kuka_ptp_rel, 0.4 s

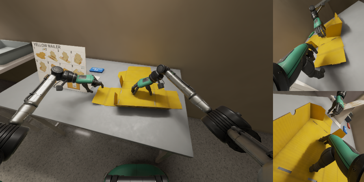R joints 58 19 -45 67 75 -74 -58, 572 -38 793, 2 2 -100, 8 100 2, 96, tips 15 -15 122, 21 104 125, 4 113 124, -13 107 122, -28 104 102. L joints 50 40 -26 62 100 -80 -79, 580 268 826, 9 -30 -95, -24 92 -31, 43, tips 15 -7 118, 15 -86 119, 6 -44 74, -10 -40 66, -21 -39 59. Torso joints 220. Base. Head 0 38. Camera 148 0 1270, 69 0 -73, 0 -100 0

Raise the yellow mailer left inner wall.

R: GRIP(90.3)
R: SET_middle({middle_x 0.7, middle_y -4.4, middle_z -0.6})
L: PTP_REL {A1 -1.95, A2 -1.93, A3 0.04, A4 0.91, A5 0.15, A6 1.58, A7 -0.70}
L: GRIP(42.9)
